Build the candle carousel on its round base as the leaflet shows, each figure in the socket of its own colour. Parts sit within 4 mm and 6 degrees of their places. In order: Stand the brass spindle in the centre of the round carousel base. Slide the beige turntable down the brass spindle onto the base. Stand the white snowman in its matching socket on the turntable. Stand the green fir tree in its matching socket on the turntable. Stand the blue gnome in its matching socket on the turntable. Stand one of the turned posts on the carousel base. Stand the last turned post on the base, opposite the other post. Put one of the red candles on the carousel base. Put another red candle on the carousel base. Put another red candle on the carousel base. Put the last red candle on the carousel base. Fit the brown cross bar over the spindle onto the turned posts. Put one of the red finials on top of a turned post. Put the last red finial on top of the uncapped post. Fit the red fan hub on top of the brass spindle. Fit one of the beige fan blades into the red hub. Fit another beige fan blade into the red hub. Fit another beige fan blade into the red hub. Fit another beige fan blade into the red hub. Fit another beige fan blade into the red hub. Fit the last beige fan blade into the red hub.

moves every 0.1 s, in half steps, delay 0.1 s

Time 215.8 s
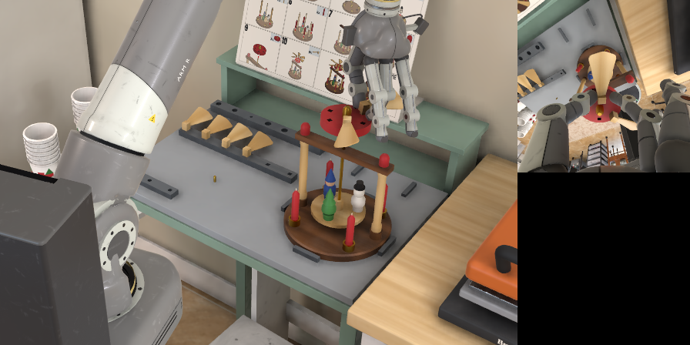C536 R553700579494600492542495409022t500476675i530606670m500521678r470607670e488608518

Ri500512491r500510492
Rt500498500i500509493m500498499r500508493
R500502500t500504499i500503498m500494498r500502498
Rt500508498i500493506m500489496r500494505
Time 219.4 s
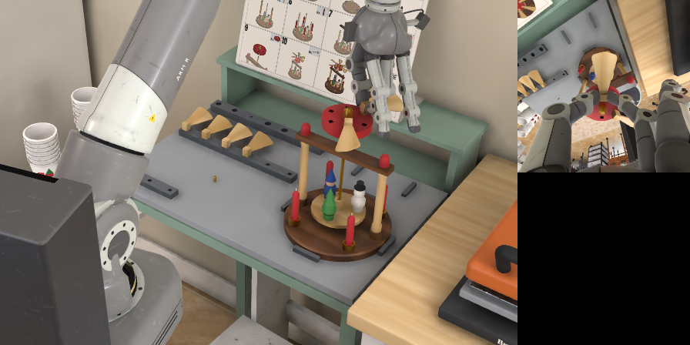C536 R554698579496600495542497409009t500482676i530605672m500515678r470604671e487608518

R495502497504500491500r500494503
R496504499503500493500r500494503
R498506498
hold
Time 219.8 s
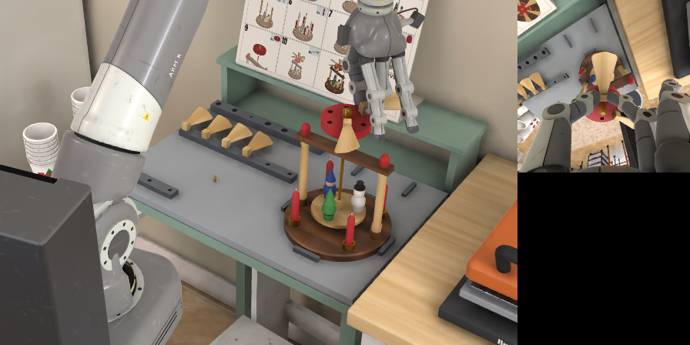C536 R553698579500600498542498409009t500482676i530605672m500515678r470596675e484604515

R500504500
R500504500
R500506500
R500506500
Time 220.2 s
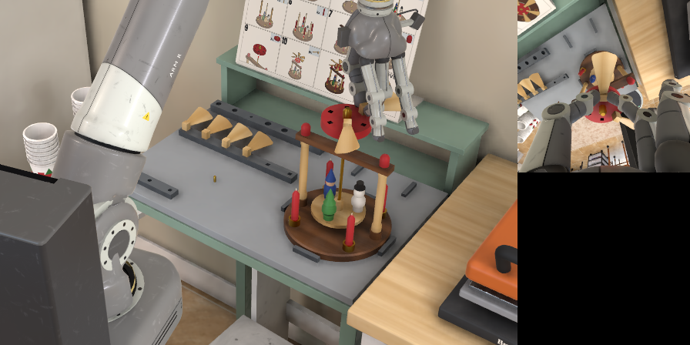C536 R553698579500600498542498409009t500482676i530605672m500515678r470595676e484604515

hold
hold
hold
R500504500
hold
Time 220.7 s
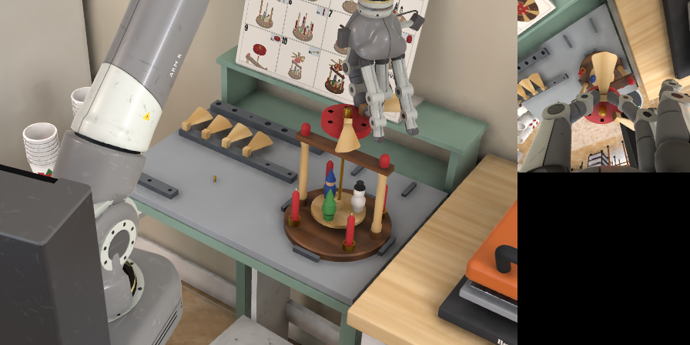C536 R553699579500600498542498409009t500482676i530605672m500515678r470595676e484604515

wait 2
Rt500504499i500501499m500494498
R500504500t500501500i500501500m500499500
Rt500498500m500501500
Rt500497500i500502499m500503500
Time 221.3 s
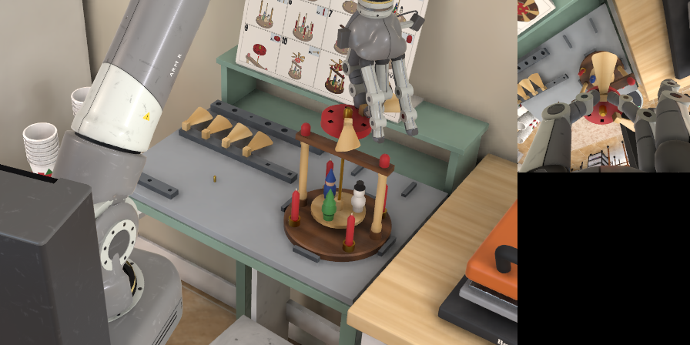C536 R553699579500600498542498409010t500482676i530604673m500515678r470595676e484604515

R500502498t500496500m500504500
R500498498t500492500i500506496m500508500r500508496
R500490500t500489500i500511492m500510500r500519490
R498482502t500492500i500513490r500520488
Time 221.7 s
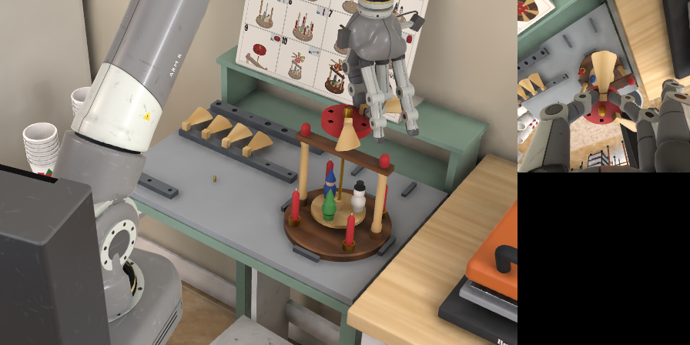C536 R553699579500600498542498409019t500478676i530607671m500520678r470596675e484604515

R493476507500500498500t500496500i500513490r500518488
R485472515500498498500i500509493r500512490
R466476533498492500500i500506495r500509493
R449484551496488501500
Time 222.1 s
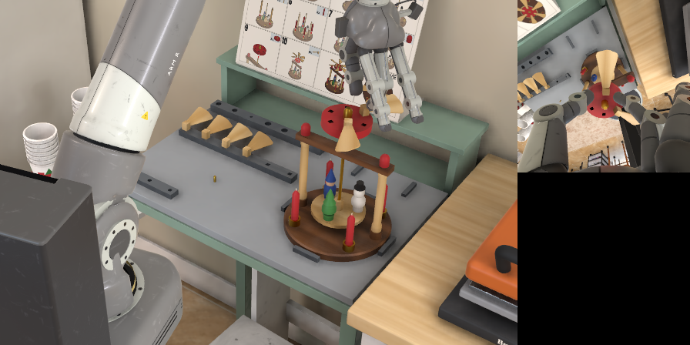C536 R552693580501600498542497409034t500470676i530622660m500527678r470619661e482603515

R435500564496488499500
R429512571496486499500i500501499
R425524572496484501500
R428534569496484501500
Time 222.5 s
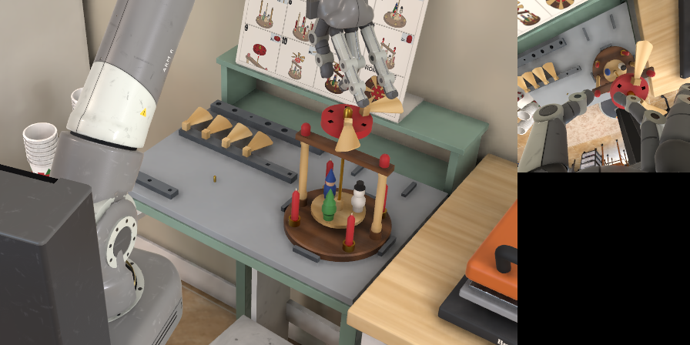C536 R538692593502600495551495414034t500470676i530624658m500528678r470624657e478605520

R430542567498486500500
R429548565498486500500i500502498r500500499e489528535
R433554562498484500500
R438560559500484500500r500501499
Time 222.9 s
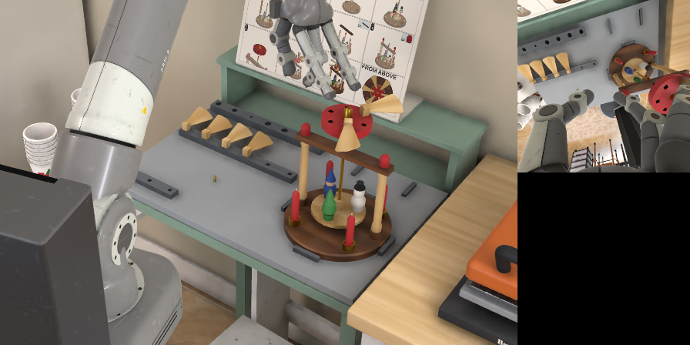C536 R522701608502600492561493421034t500470676i530623659m500528678r470624658e474612529

R438566557500484500500r500503497
R440570555500486502500r500503497
R441574553500486502500r500505496
R447576549502486500500r500503497
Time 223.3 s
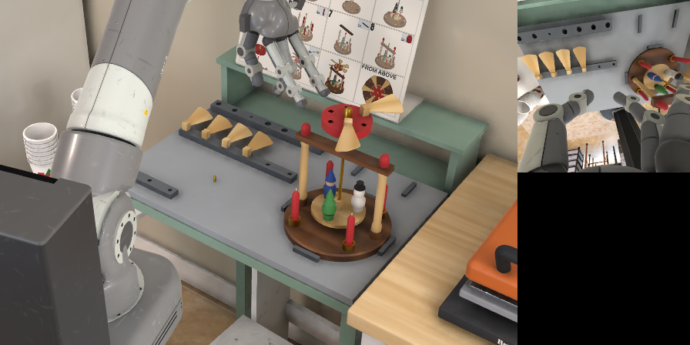C536 R508715621503600491570492429034t500470676i530623659m500528678r470621661e471621539

R448580547502486500500
R450582545500486502500r500504496
R453586542500486502500r500503497
R460584537502488500500
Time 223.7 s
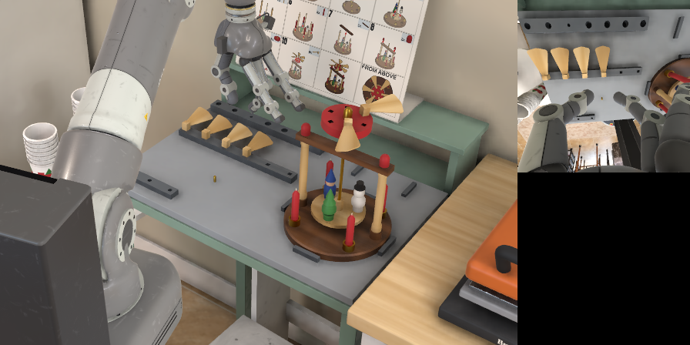C536 R496732632503600491577492437034t500470676i530623659m500528678r470620661e467634548

R471576526502492500500
R481564516502496500500r500503497
R491544508
R497526505r500503497
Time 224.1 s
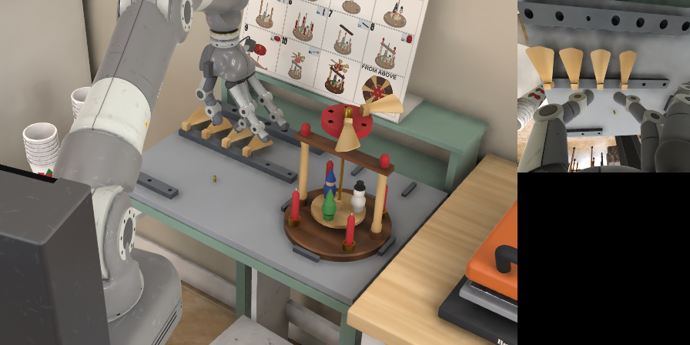C536 R489748638503600491581492442034t500470676i530623659m500528678r470619662e465647554

R500512500r500503497
Rr500503497
R502502500500498500500
Rr500505496
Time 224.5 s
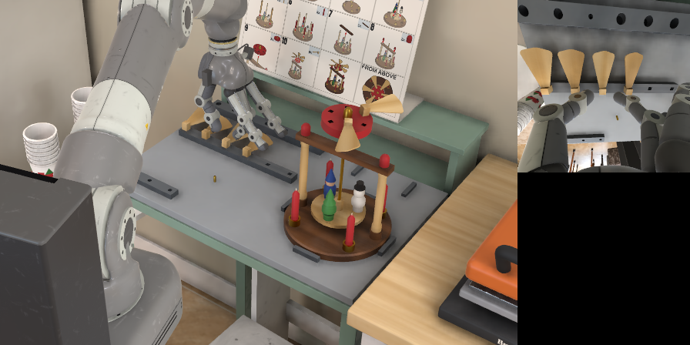C536 R489752638503600491581492442034t500470676i530623659m500528678r470616664e465648554

hold
Rr500505496
Rr500505496
Rr500504496
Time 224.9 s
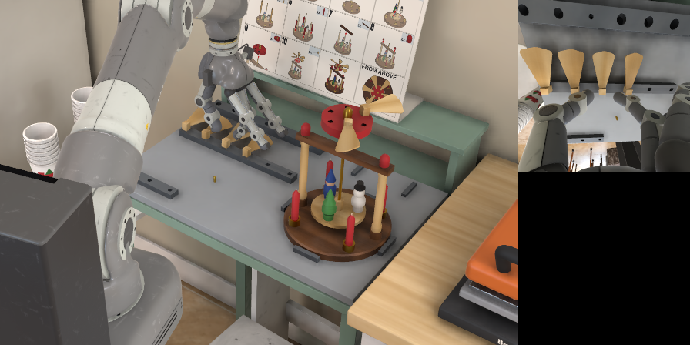C536 R489752638504600491582492443034t500470676i530623659m500528678r470620661e465648554

R500504500t500505500i500502498m500496500
R500516500t500506500m500495500r500503497
R500528500m500495500
R500530500t500506500m500495500
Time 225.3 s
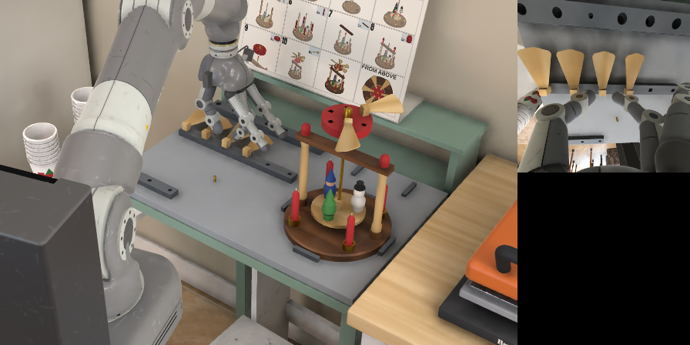C536 R489754638504600491582492443026t500474676i530622659m500524678r470620661e465649555

R500524500t500506500m500495500
R500514500t500506500m500495500
R500506500t500506500m500495500
Rt500505500m500495500
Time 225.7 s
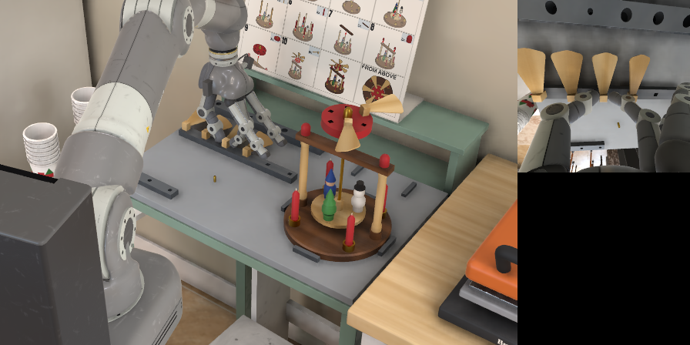C536 R489758638503600491582492443014t500481676i530622660m500519678r470621661e465652555

Rt500506500m500495500
Rt500502499m500497499
Rt500505497i500500499m500492496r500502499
Rt500507496i500496503m500488494r500497502
Ri500493506r500493506
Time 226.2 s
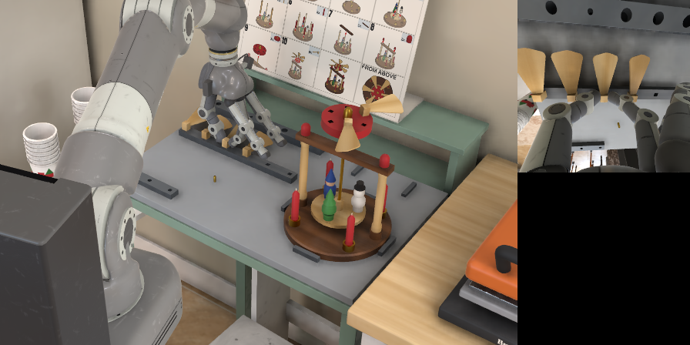C536 R489758638503600491582492443010t500483676i530621660m500516678r470621660e465652555

Rt500508497i500493505m500489496r500492506
Ri500495503r500492506
Ri500496503r500492505
Ri500493504r500492505
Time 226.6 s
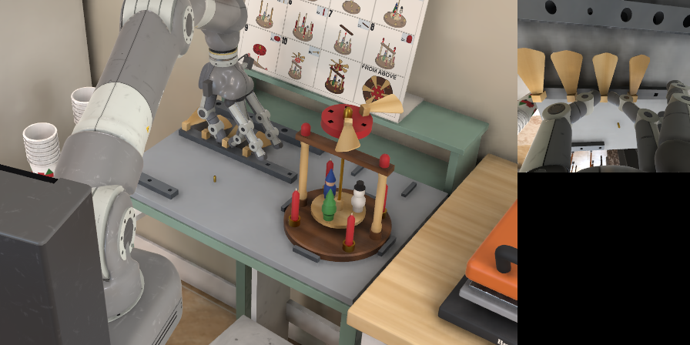C536 R489758638503600491582492443009t500483676i530611668m500516678r470613666e465652555

R502500500i500493504r500492505
R502492500i500496502r500492505
R502480498i500495502r500493504
R505460493500496500500i500495503r500496502
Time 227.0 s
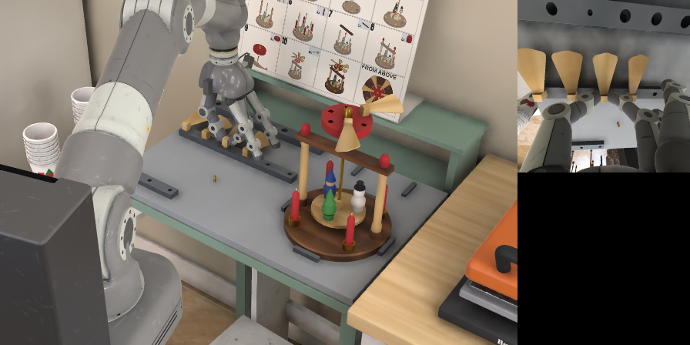C536 R489756638503600491582492443009t500483676i530604672m500516678r470602673e465651555

R509446486500490500500i500494503r500498501
R521436473502480500500i500495502r500498501
R531434461502470498500e516416460
R538436454500464498500i500497501
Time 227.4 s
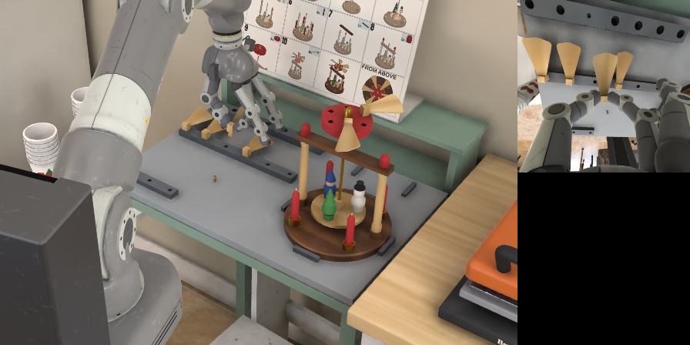C536 R491746635504600493586493450009t500483676i530598675m500516678r470599675e466641551

R537442452500462500500
R537448452500464500500
R536448454502464498500
R538450454502464498500
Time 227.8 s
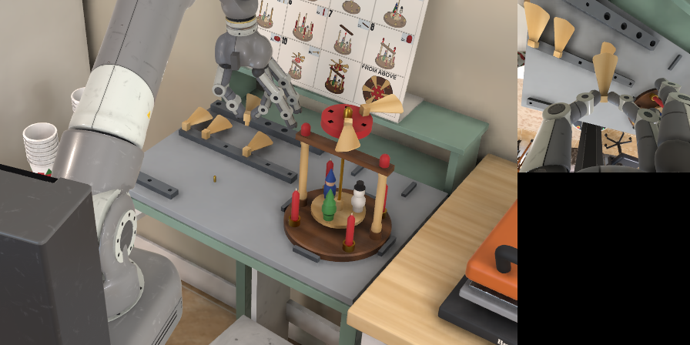C536 R501731623508600496597492479009t500483676i530595676m500516678r470598675e470624541

R538450454500464500500
R538452454500464500500
R538454454500464500500
R535454452500462500500
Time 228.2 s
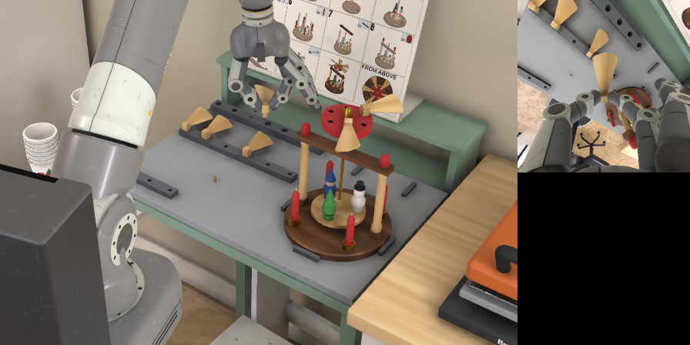C536 R509719613509600500599491508009t500483676i530595676m500516678r470598675e474612530

R537454452502464500500
R538454454502464502500
R538454454500464502500
R538456454500464500500
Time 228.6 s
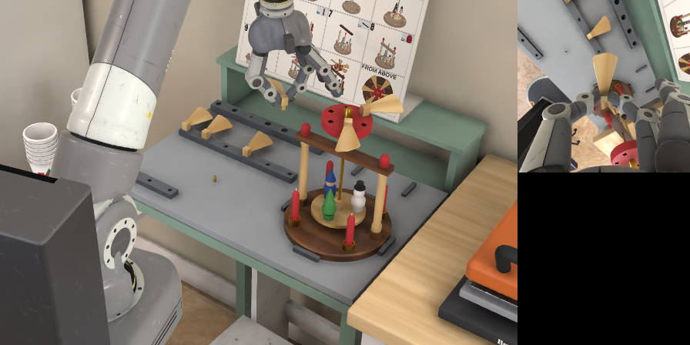C536 R518708603508600505593491536009t500483676i530595676m500516678r470598675e477603517

R539456451502464500500
R539456451502464502500
R539460451500464502500
R539468451500464502500
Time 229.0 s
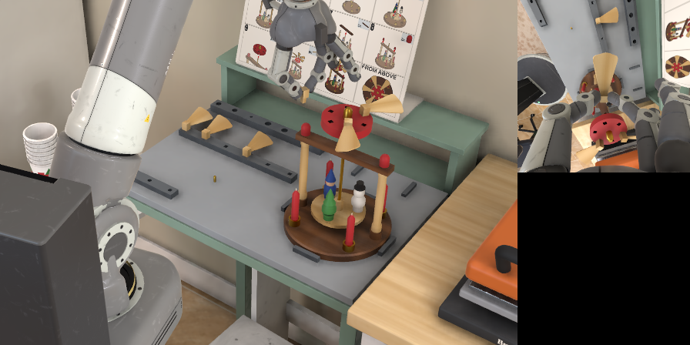C536 R527698593506599509579490560009t500483676i530595676m500516678r470598675e479596506

R541472451500466502500
R538482456500470502500
R533494463500476500500
R522502475500484500500
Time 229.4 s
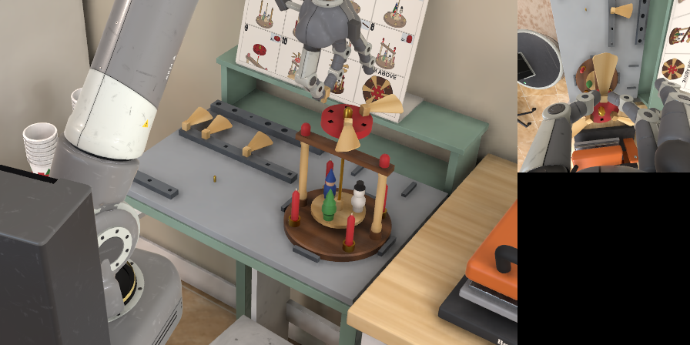C536 R535693582503599511562490578009t500483676i530595676m500516678r470598675e481594498

R512504487500492500500
R505506495498496500500
R504504497
hold
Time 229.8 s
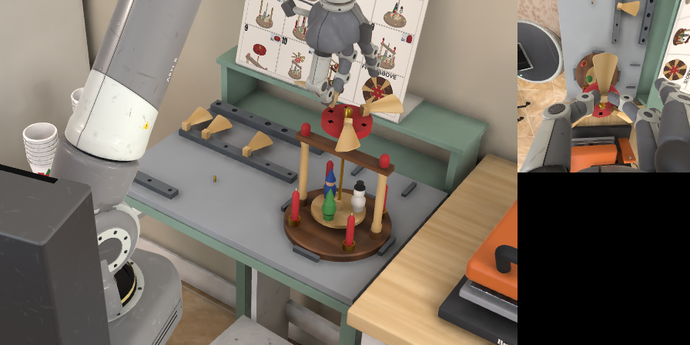C536 R538693580502599510557490582009t500483676i530595676m500516678r470598675e482593496

hold
R498502500
hold
hold
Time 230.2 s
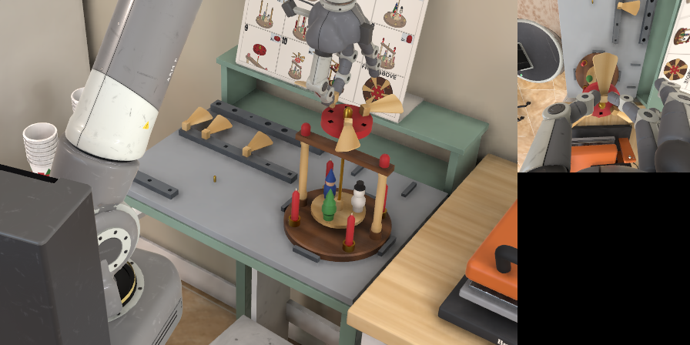C536 R538693580502599510557490582009t500483676i530595676m500516678r470598675e483593496

hold
R498506500
R498510502
R498510502
R498508500
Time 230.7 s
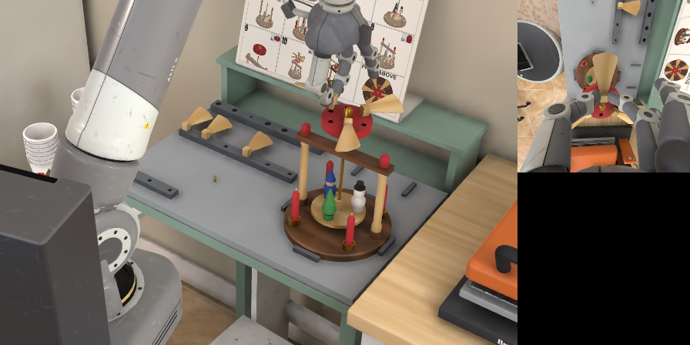C536 R538694580502599510557490582009t500483676i530595676m500516678r470598675e483594497

R500508500
hold
R500504500
hold
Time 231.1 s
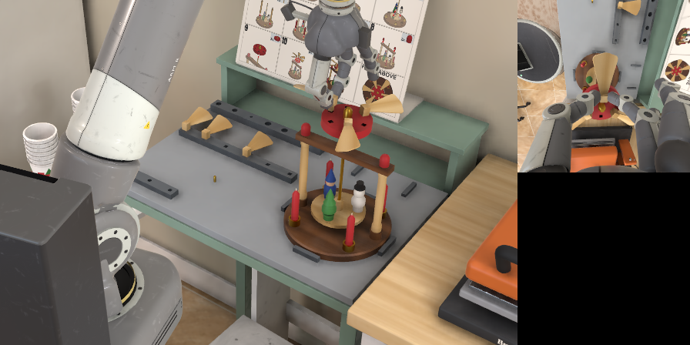C536 R538695580502599510557490582009t500483676i530595676m500516678r470598675e483594497

hold
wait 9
R502502500
R502504500
hold
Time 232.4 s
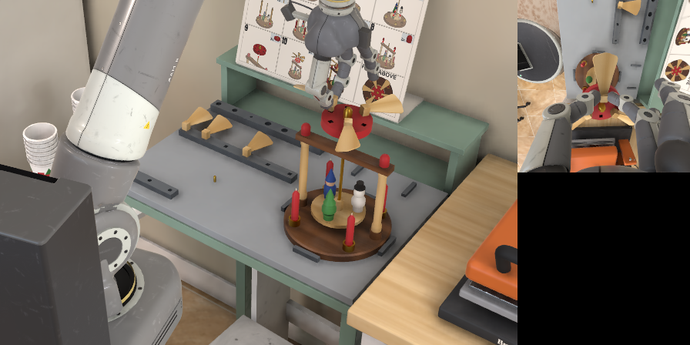C536 R538695580502599510557490582009t500483676i530595676m500516678r470598675e483594497

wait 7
R498502500
hold
hold
hold
hold
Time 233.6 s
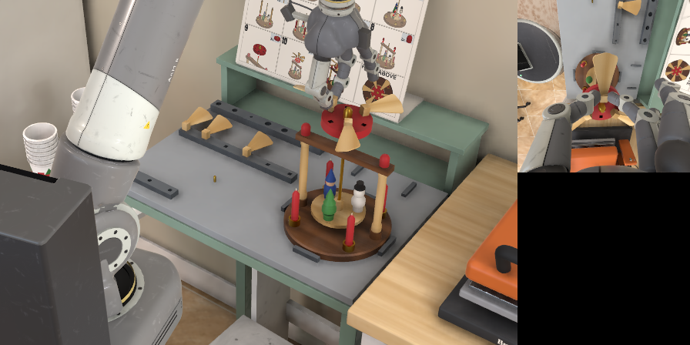C536 R537696580502599510557490582009t500483676i530595676m500516678r470598675e483594497

hold
hold
R500504498
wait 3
R500504500
hold
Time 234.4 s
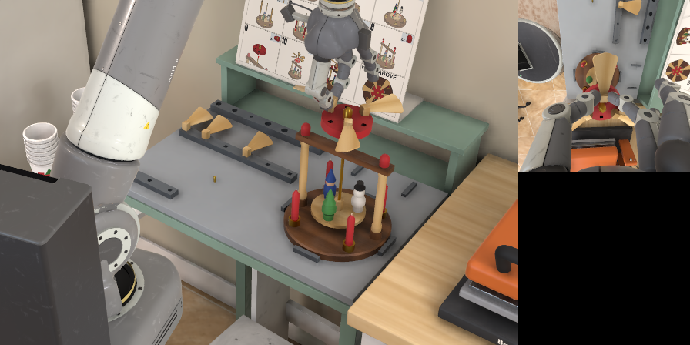C536 R537696580502599510557490582009t500483676i530595676m500516678r470598675e483594497

hold
R498504500
hold
hold
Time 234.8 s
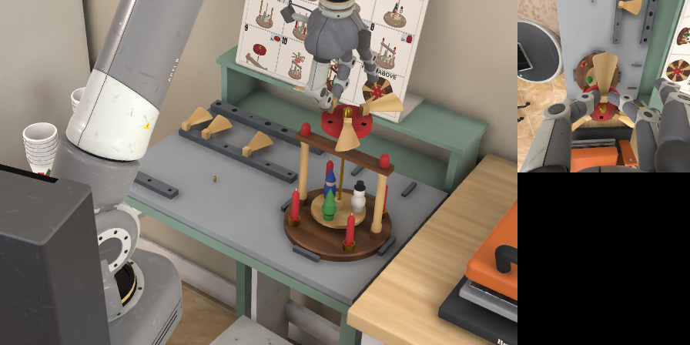C536 R537696580502599510557490582009t500483676i530595676m500516678r470598675e483594497

hold
hold
hold
R502502502
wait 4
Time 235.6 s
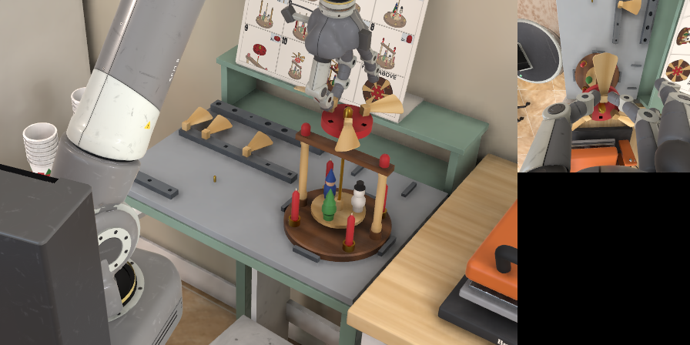C536 R538696580502599510557490582009t500483676i530595676m500516678r470598675e483594497

hold
R500504500
R500506500
R500508500
R498508500
R498508500
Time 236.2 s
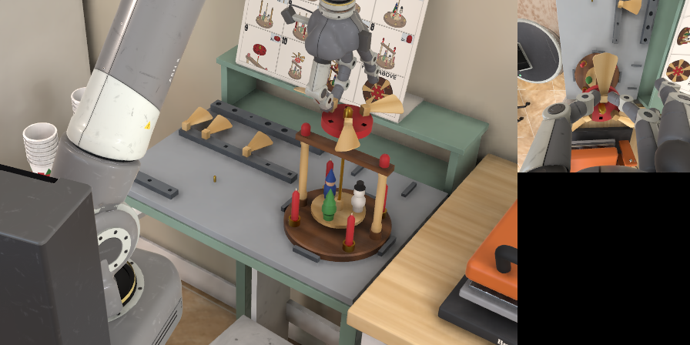C536 R538697580502599510557490582009t500483676i530595676m500516678r470598675e483594497

R500506500
R500506500
R500506500
R500506500
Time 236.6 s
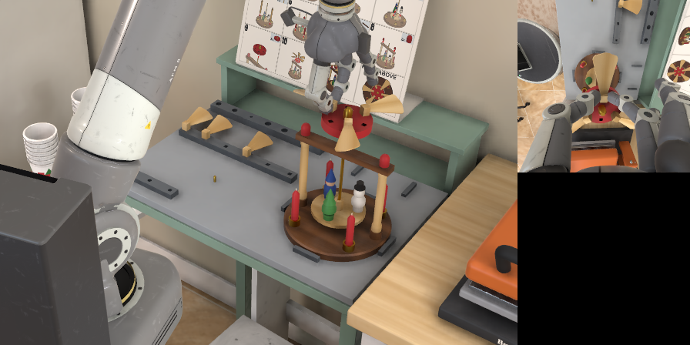C536 R538698580502599510557490582009t500483676i530595676m500516678r470598675e484594498

R500506500
hold
hold
hold
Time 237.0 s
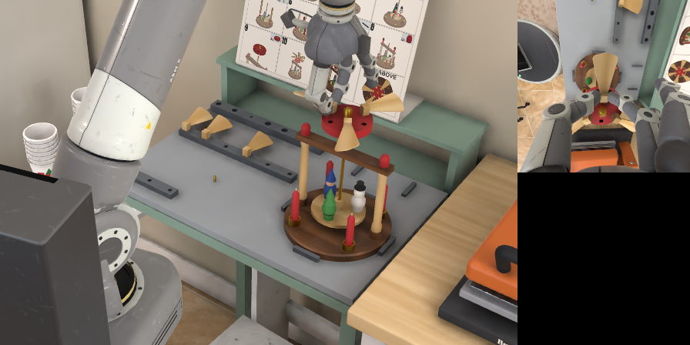C536 R538699580502599510557490582009t500483676i530595676m500516678r470598675e484595498

hold
hold
R500504500t500504499m500494498
Rt500499500m500499500
Rt500498500m500501500
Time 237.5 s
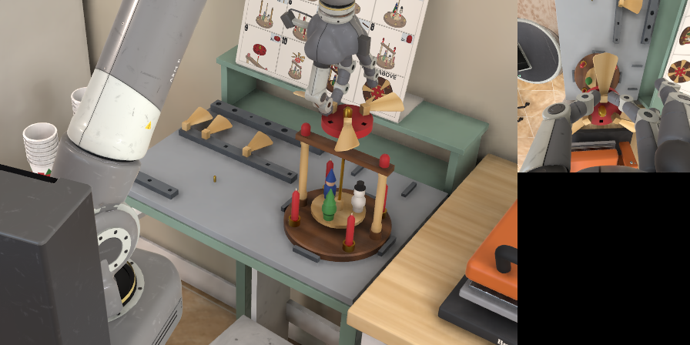C536 R538699580502599510557490582010t500483676i530595676m500516678r470598675e484595498

R500504498t500497500m500503500
R500502498t500496500m500504500
R500498500t500491500i500508496m500508500r500508496
R500492500t500488500i500519490m500509500r500515491
